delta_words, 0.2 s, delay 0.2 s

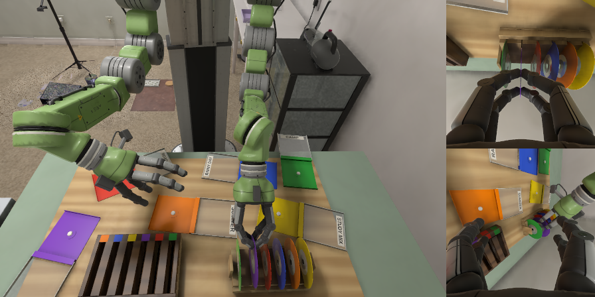R -128 471 290, 71 71 -1, 70 -70 -11, 123, tips 18 -69 147, 18 69 147, -18 69 147, -18 -69 147. L 89 540 200, 3 71 -70, 100 0 4, 0, tips 18 6 146, 18 -6 146, -18 -6 146, -18 6 146. Base. Camera 662, 3 75 67, 100 -4 0

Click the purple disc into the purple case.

R right 0t500500500i500499500m500499500r500501500 L left 1 up 42 away 18 tipaway 0t500490496i500514493m500515493r500486493 B500500500
